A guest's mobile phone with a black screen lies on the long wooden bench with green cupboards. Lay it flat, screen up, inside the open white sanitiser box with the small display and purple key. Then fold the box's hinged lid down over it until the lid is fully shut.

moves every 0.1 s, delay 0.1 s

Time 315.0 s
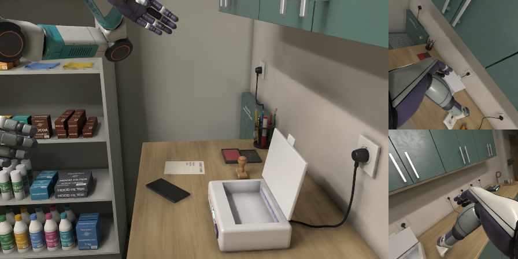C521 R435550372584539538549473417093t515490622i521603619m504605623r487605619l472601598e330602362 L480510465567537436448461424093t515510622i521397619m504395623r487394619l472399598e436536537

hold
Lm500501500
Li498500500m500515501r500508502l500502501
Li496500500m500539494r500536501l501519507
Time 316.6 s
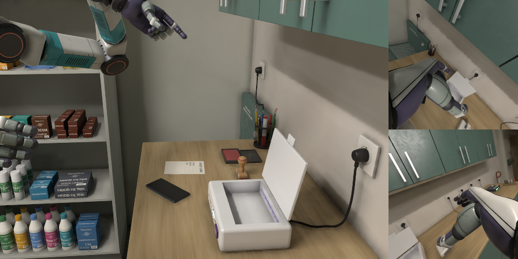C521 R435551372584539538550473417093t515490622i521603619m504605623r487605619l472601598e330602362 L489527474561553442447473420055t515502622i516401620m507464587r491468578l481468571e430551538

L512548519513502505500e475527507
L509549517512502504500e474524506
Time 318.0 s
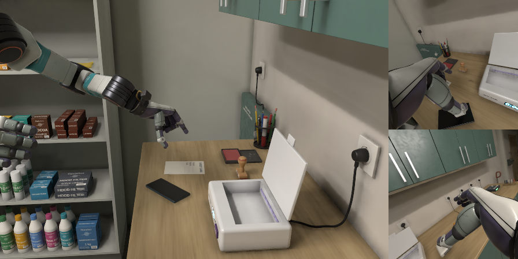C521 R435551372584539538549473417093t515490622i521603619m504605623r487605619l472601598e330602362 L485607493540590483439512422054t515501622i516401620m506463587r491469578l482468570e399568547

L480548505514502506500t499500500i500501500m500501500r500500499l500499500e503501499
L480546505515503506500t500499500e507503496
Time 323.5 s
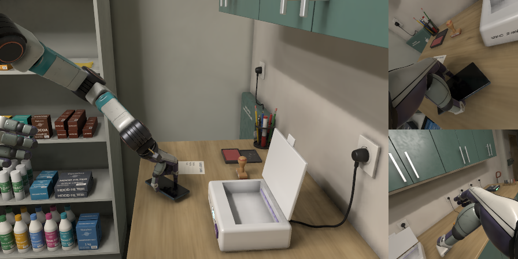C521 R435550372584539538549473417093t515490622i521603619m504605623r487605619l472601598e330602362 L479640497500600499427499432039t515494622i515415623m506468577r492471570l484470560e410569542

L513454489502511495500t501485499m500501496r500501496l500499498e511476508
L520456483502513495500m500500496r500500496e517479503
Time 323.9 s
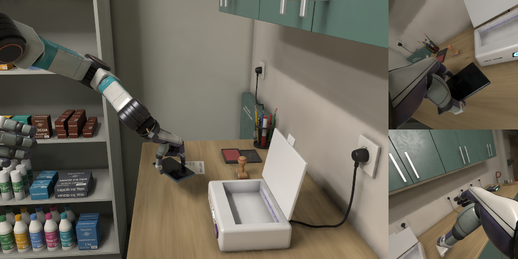C521 R435551372584539538549473417093t515490622i521603619m504605623r487605619l472601598e330602362 L488622490508600502416508447038t515495622i515415623m507468572r492471566l483469558e417560544

R500499500 L538476470503514494500e533484486
L540483469503514494500e532489483
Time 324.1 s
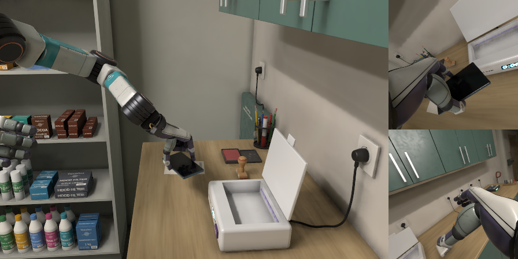C521 R435551372584539538549473417093t515490622i521603619m504605623r487605619l472601598e330602362 L494617485511599503412511454038t515495622i515415623m507468571r492471565l483469557e421558542

L541488468502514494500e526501480
L541493468502514494500
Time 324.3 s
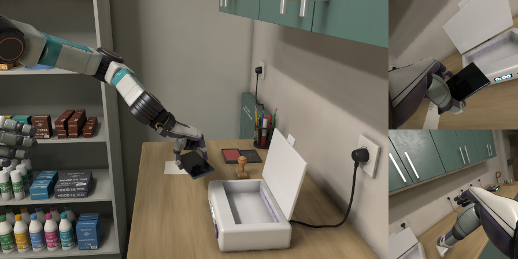C521 R435551372584539538549473417093t515490622i521603619m504605623r487605619l472601598e330602362 L505614477517598504407517466038t515495622i515415623m507468570r492472564l483469557e431556536

L542497467502514494500
L543501467502514494500
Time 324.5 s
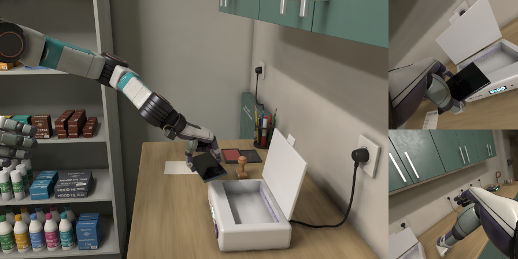C521 R435550372584539538549473417093t515490622i521603619m504605623r487605619l472601598e331602362 L515613470521598504405522476038t515495622i515415623m507468570r492472564l483469556e434561530

L543505468502514493500
L540508471501513494500
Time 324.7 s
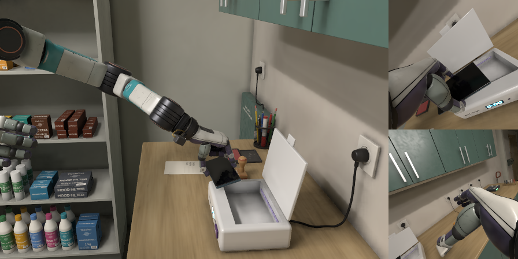C521 R435550372584539538549473417093t515490622i521603619m504605623r487605619l472601598e331602362 L522614464525597504404525484038t515495622i515415623m507468570r492472564l483469556e435564527

L533509476500508496500
L525507482
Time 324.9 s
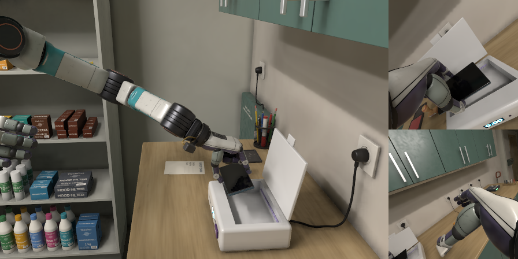C521 R435550372584539538549473417093t515490622i521603619m504605623r487605619l472601598e331602362 L532616457529596503404529493038t515495622i515415623m507468570r492472564l483469556e439571516

L513504490
hold
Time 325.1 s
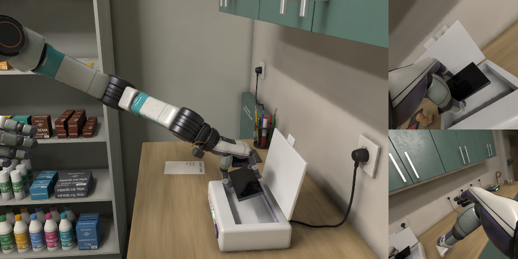C521 R435550372584539538549473417093t515490622i521603619m504605623r487605619l472601598e331602362 L536617455529596502405529494038t515495622i515415623m507468570r492472564l483469556e440573512

hold
hold
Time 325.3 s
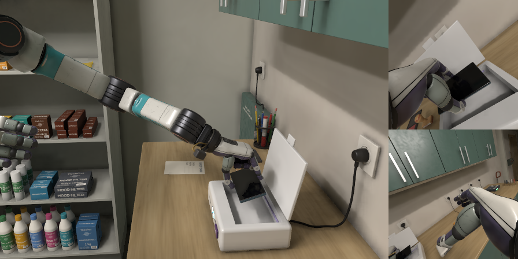C521 R435550372584539538549473417093t515490622i521603619m504605623r487605619l472601598e331602362 L536617455529596502405530494038t515495622i515415623m507468570r492472564l483469556e440573512

hold
hold
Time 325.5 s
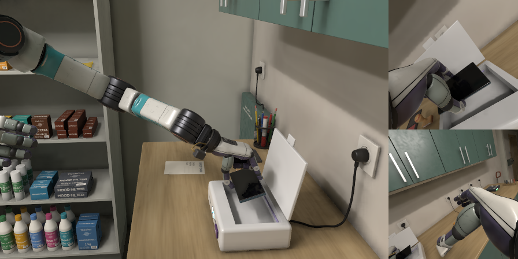C521 R435550372584539538549473417093t515490622i521603619m504605623r487605619l472601598e331602362 L536617455530596502405530493038t515495622i515415623m507468570r492472564l483469556e440573512

hold
L499499499
hold
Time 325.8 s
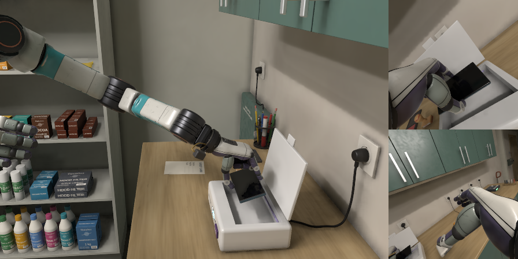C521 R435550372584539538549473417093t515490622i521603619m504605623r487605619l472601598e331602362 L536617455530596502405530493038t515495622i515415623m507468570r492472564l483469556e440573512

hold
hold
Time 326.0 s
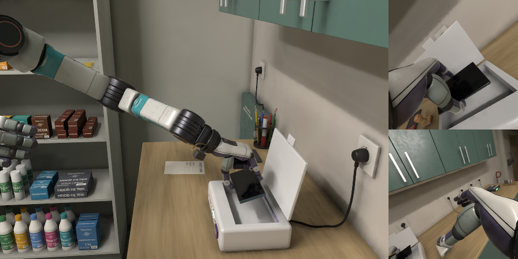C521 R435550372584539538549473417093t515490622i521603619m504605623r487605619l472601598e330602362 L536617454530596502405530493038t515495622i515415623m507468570r492472564l483469556e440573512

L504503501500500505500
L509508501500500509500
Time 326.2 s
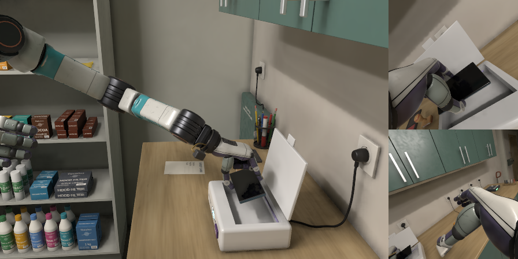C521 R435550372584539538549473417093t515490622i521603619m504605623r487605619l472601598e330602362 L536618455527596502404527493038t515495622i515415623m507468570r492472564l483469556e441573511

L511511501499500512500
L509513501499500513500
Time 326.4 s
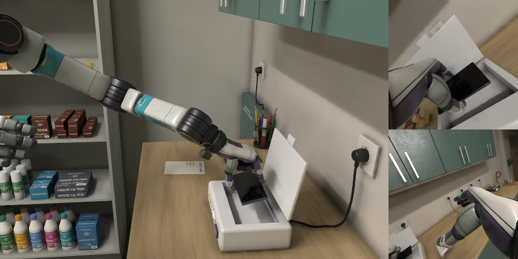C521 R435550372584539538549473417093t515490622i521603619m504605623r487605619l472601598e330602362 L538621455518598501402518493038t515495622i515415623m507468570r492472564l483469556e443573508

L507513501499500513500
L505514501499500512500
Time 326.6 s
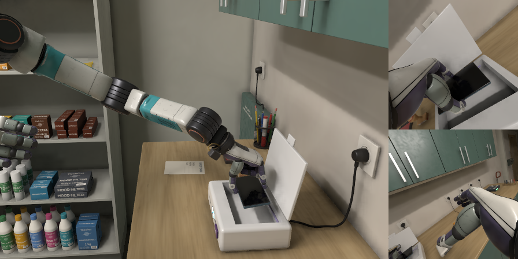C521 R435550372584539538549473417093t515490622i521603619m504605623r487605619l472601598e330602362 L540624455508600501401508493038t515495622i515415623m507468570r492472564l483469556e445572503

L503515500499500509500
L501516500499500506500
